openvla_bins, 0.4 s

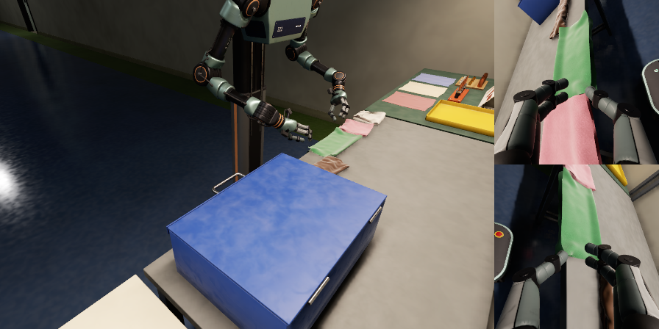R 251 -114 1253, 78 38 49, 59 -23 -77, 25, tips 0 -22 146, 12 20 146, -12 20 146. L 457 -241 1455, -14 90 -41, -58 26 78, 25, tips 0 21 146, 12 -20 147, -12 -20 147. Base. Camera 1458, 0 -84 -54

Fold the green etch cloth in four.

122 111 117 136 121 151 50 128 128 128 128 128 128 128 128 128 128 109 126 137 123 136 49 128 128 128 128 128 128 128 128 128 128 128 128
